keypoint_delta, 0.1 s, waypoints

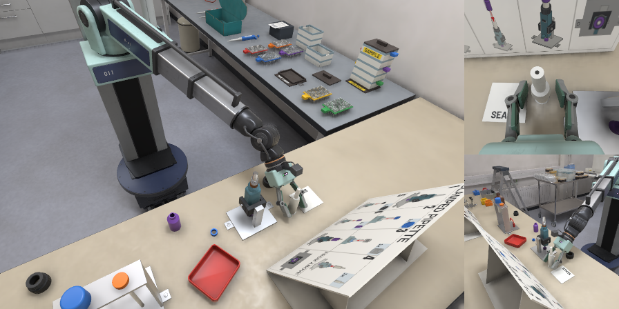R 203 653 407, 41 65 -64, -85 0 -53, 52. Base. Camera 681, 2 72 69, 100 -3 0

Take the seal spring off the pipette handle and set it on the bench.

R489480519498500499497501501 B500500500
